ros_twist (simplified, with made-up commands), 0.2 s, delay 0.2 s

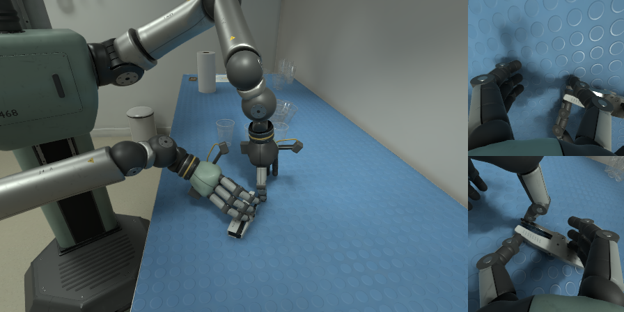R 551 348 754, 62 61 -50, 78 -53 33, 75, tips 0 -48 144, 23 43 147, 0 44 147, -23 48 146. L 522 440 750, 2 18 -98, 66 -74 -13, 79, tips 0 49 145, 23 -47 147, 0 -47 147, -23 -47 147. Camera 900 37 1160, -68 52 -52, 60 80 2

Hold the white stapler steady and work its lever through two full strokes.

right_twist: {linear: {x: 0.010, y: 0.012, z: 0.002}, angular: {x: 0.00, y: 0.00, z: 0.00}}
right_gripper: {position: 0.063}
right_thumb: {thumb_x: 0.000, thumb_y: 0.000, thumb_z: 0.000}
right_index: {index_x: 0.000, index_y: 0.000, index_z: 0.000}
right_middle: {middle_x: 0.000, middle_y: 0.000, middle_z: 0.000}
right_ring: {ring_x: 0.000, ring_y: 0.000, ring_z: 0.000}
left_twist: {linear: {x: -0.021, y: -0.015, z: -0.001}, angular: {x: 0.00, y: 0.00, z: 0.00}}
left_gripper: {position: 0.077}
left_thumb: {thumb_x: 0.000, thumb_y: 0.000, thumb_z: 0.000}
left_index: {index_x: 0.000, index_y: 0.000, index_z: 0.000}
left_middle: {middle_x: 0.000, middle_y: 0.000, middle_z: 0.000}
left_ring: {ring_x: 0.000, ring_y: 0.000, ring_z: 0.000}
